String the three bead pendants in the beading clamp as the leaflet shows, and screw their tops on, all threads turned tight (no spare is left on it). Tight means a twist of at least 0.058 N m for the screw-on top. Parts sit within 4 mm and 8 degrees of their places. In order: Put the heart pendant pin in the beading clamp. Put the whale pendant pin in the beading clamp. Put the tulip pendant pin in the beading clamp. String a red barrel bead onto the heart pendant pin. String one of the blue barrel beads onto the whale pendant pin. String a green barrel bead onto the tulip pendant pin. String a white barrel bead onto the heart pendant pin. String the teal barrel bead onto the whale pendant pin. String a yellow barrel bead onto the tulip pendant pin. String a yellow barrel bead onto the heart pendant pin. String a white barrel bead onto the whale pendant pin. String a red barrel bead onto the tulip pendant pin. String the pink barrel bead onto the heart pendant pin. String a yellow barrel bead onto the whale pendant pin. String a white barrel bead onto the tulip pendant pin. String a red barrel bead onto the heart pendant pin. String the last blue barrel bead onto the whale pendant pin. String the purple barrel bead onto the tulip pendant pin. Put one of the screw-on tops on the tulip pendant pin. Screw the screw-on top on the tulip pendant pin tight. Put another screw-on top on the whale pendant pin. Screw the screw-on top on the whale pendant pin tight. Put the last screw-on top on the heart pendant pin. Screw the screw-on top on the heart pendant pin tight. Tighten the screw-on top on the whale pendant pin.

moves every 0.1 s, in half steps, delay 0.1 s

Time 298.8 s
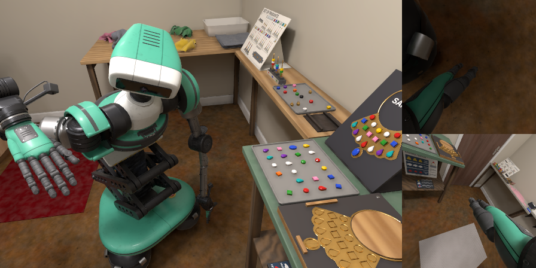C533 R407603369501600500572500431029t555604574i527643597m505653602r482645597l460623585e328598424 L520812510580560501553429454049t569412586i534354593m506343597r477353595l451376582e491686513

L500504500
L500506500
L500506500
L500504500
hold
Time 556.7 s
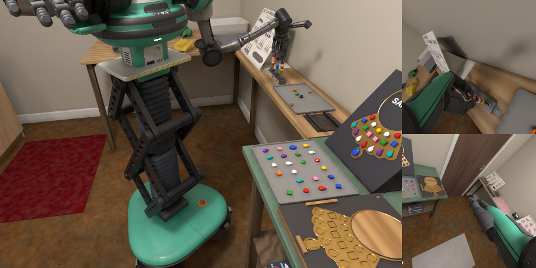C533 R444517354501600500570499428029t555604574i527643597m505653602r482645597l460623585e354499404 L596601567500600499469499405007t515465624i521442626m504446625r488450622l472448610e508583538

hold
hold
hold
L500500500502514499500t502488497i499509497m500501500
L500500500502530499500t502487496i499510497m500502499
L501500502500548500500t502487496e462494533
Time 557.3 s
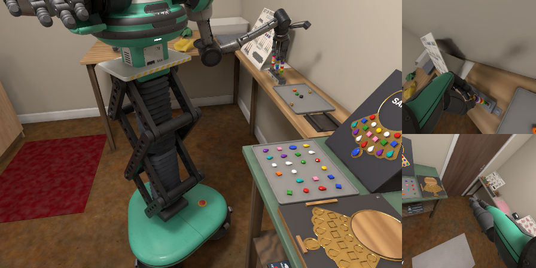C533 R444517354501600500570500428029t555604574i527643597m505653602r482645597l460623585e354499404 L596602567500600500459500409005t514464624i521441626m504447624r488450622l472448610e505583540

L501500502500562500500
L501500502500568500500t503489497i500512496
L501500502500570500500
L501500502499570498500
L501500502499570498500
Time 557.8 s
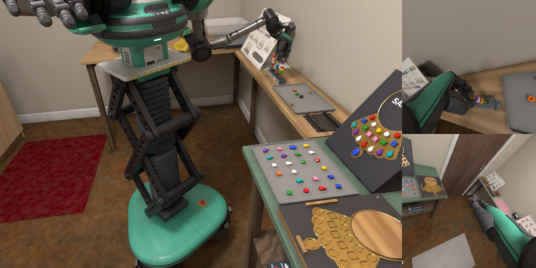C533 R444517354501600500570500428029t555604574i527643597m505653602r482645597l460623585e354499404 L596602567499600500414500450004t514464624i522441627m504448624r488450622l472448610e494579551

L503500500499570498500
L504500502500572500500
L503500503500572500500
L503498500499570498500
L502498499497570500500
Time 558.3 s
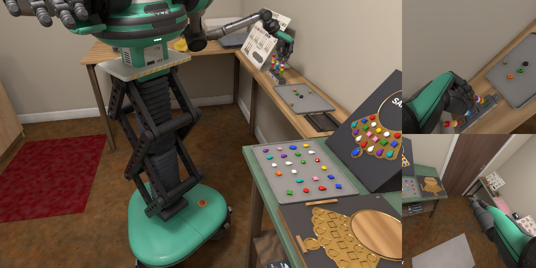C533 R444517354501600500570500428029t555604574i527643597m505653602r482645597l460623585e354499404 L597602567500600501401500514004t514464624i522441627m504448624r488450622l472448610e492571563

L502500499498570501500
L503500500500570500500
L503500500500570500500
L502498499498570501500
L503498497498570501500
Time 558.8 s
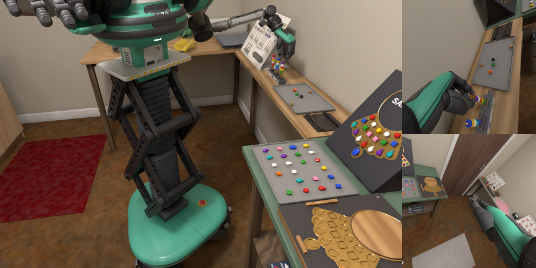C533 R444517354501600500570499428029t555604574i527643597m505653602r482645597l460623585e354499404 L598601567500600500430500572004t514464624i522441627m504448624r488450622l472448610e502563571

L503500497500570500500t504489497i498512496
L500500497500570500500
L500498497500570500500
L502498499500568500500
L502500499500554500500
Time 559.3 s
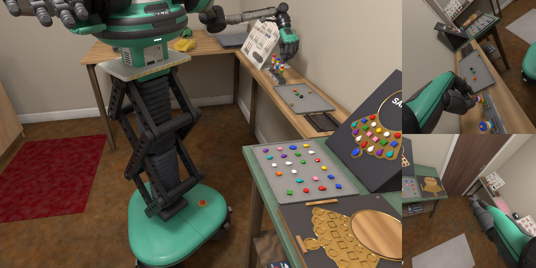C533 R444517354501600500570499428029t555604574i527643597m505653602r482645597l460623585e354499404 L598601566501600500489500599005t516465625i521441627m504448624r488450622l472448610e518554574

L500500500500536500500
L499498498500518500500
hold
L500500500
L500500500501500502500
hold
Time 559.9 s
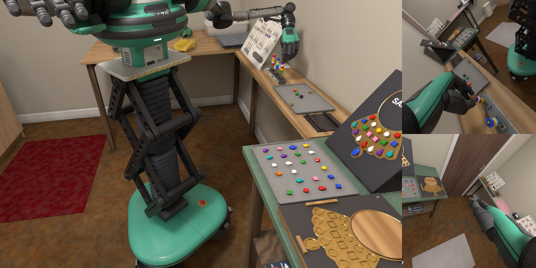C533 R444517354501600500570499428029t555604574i527643597m505653602r482645597l460623585e354499404 L598601566501600499506501600005t516465625i521441627m504448624r488450622l472448610e522552573

L500500500500500500500
Lt501491497i500509497
L498500504t500497499i500503499
L497500505498502501500t500501500i500499500m500499500r500499500l500499500
Lt500501500i499499500m500498500r500498500l500498500
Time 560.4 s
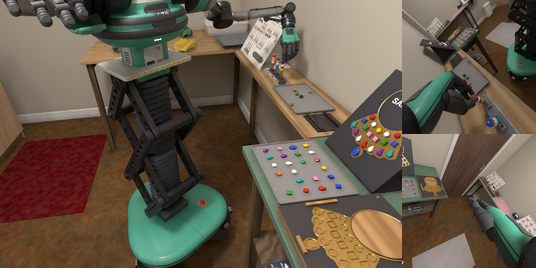C533 R444517354501600500570500428029t555604574i527643597m505653602r482645597l460623585e354499404 L598601566501600499506501600006t515465625i522441627m504448624r488450622l472448610e523552573

L500500500500496500500t501502500i499498500m500497500r500497500l500497500
L500500500500484500500t501502500i500498500m500497500r500497500l500497500
L500502503500470500500t501505500i500494500m500494501r500493500l500494500
L498502504500448500500t500507500i500492499m500489501r500487500l499487500
L497502503500432500500i500495499l500487500
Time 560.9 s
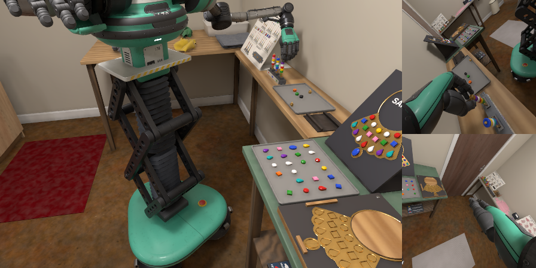C533 R444517354501600500570500428029t555604574i527643597m505653602r482645597l460623585e354499404 L598602567500600499490501599015t516469625i521436627m504442624r488444621l472443609e517555573

L496502501500424500500t499503500m500493501r500491500
L497502500502422499500
L497502500500424500500i500501500
L498502501500424500500r500499500
L497502500500424500500
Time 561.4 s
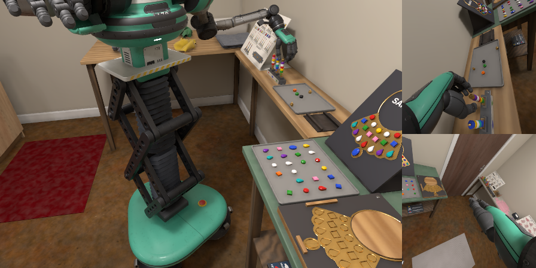C533 R444517354501600500570499428029t555604574i527643597m505653602r482645597l460623585e354499404 L597602567500600499427500569026t515474625i521433626m504433625r488433621l472431609e499565570

L497500500500424500500
L499500498500422500500
L500500497500422500500
L500500497500424500500
L500500497500424500500
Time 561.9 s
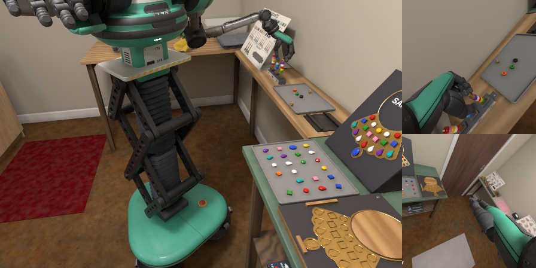C533 R444517354501600500570499428029t555604574i527643597m505653602r482645597l460623585e354499404 L596603568500600499400500502026t515474625i521433626m504433625r488433621l472431609e490572561

L499500498501424502500
L499500496501422502500
L499500496501422502500
L500500497500424503500t500495500i500504500m500503500r500502500l501504500
L500502497500424503500t500493499i500507499m500505500r500505500l501506500
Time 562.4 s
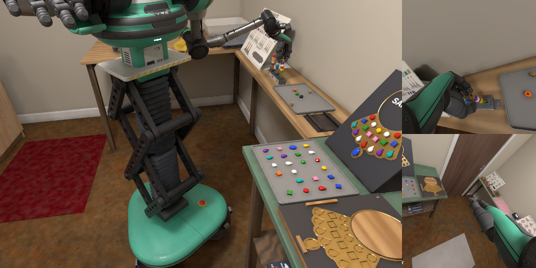C533 R444517354501600500570499428029t555604574i527643597m505653602r482645597l460623585e354499404 L596603567501600499424500435025t515474625i521433626m504433625r488433621l472431609e496581548

L500502497500426503500m500505500
L502502499501440502500t500494500i500506500m500505500r500505500l500506500
L502500499501460502500i500504500m500505500r500505500l500505500e535500485
L502500499500480503500i500504500m500505500r500505500l500506500
L500502500500492503500t500502500i500500499m500505500r500505500l500506500
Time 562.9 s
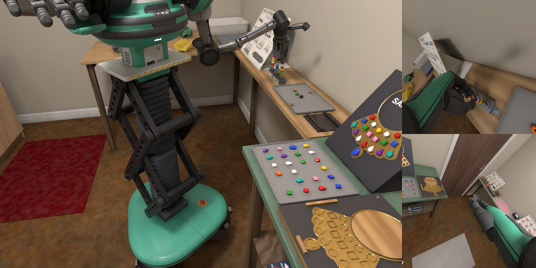C533 R444517354501600500570500428029t555604574i527643597m505653602r482645597l460623585e354499404 L596603567501600499467500406010t515466625i521441626m504441625r488440622l473440610e507583540

Lm500505500r500505500l500506500
Li500499500m500505500r500505500
Lt501496499m500500499r500504500l500501500
Lt501491498i500503499m500500499
Lt501487497i500506498m500500499
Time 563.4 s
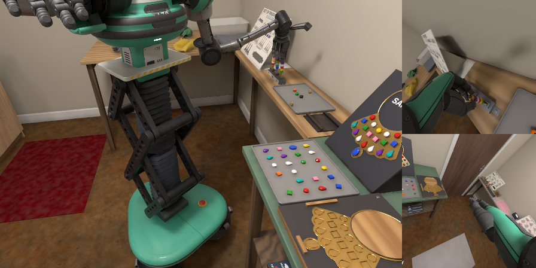C533 R444517354501600500570500428029t555604574i527643597m505653602r482645597l460623585e354499404 L596603567500600499469499405009t515467625i521440626m504447625r488447622l473447610e507583540

Lt501487496i500507497m500502499
Lt501490497i499508498
Li499509497r500501500l500501500
L500498500500502500500t502491497
L500498500500514500500
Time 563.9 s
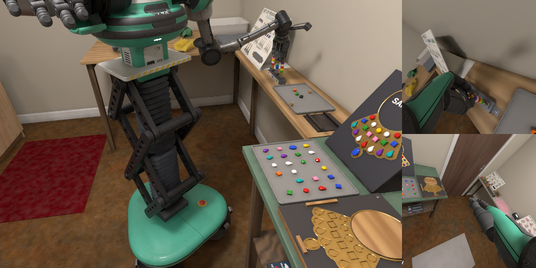C533 R444517354501600500570500428029t555604574i527643597m505653602r482645597l460623585e354499404 L596603567500600499469499405004t514463624i521439626m504447624r488448622l472446610e507583540

L500498500500528500500
L500500500498546501500
L500500503498562501500
L500500503500570500500
L501500502499570498500
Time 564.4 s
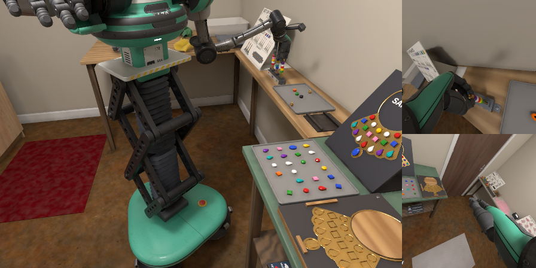C533 R444517354501600500570500428029t555604574i527643597m505653602r482645597l460623585e354499404 L596603567499600499434499425004t515463624i521440625m504448624r488449622l472447610e498581547

L501498502499570498500
L501498502499570498500
L501500502499570498500
L501500502499570498500
L500498500499570498500
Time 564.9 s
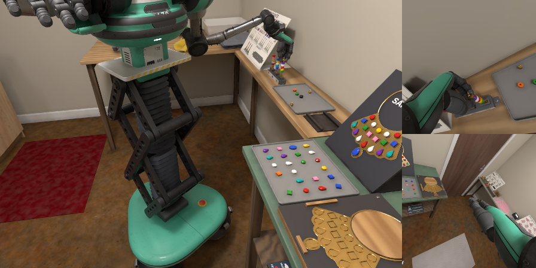C533 R444517354501600500570500428029t555604574i527643597m505653602r482645597l460623585e354499404 L597603567499600500402499481004t515463624i521440625m504448624r488449622l472447610e491574559

L500498500499570498500
L500498500499572498500
L501500502497572500500
L501500502497570500500
L502498499499570498500
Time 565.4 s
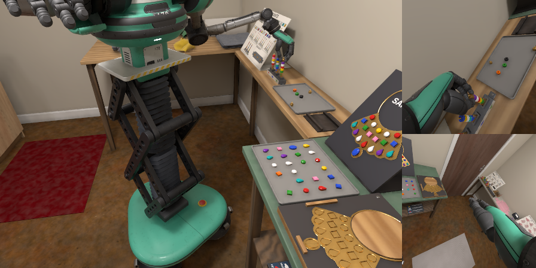C533 R444517354501600500570499428029t555604574i527643597m505653602r482645597l460623585e354499404 L597603567500600500411500546004t515463624i521440625m504448624r488449622l472447610e496565569

L502498499500570500500
L500498500500570500500
L500498500500570500500
L500500497500570500500
L500500497500570500500
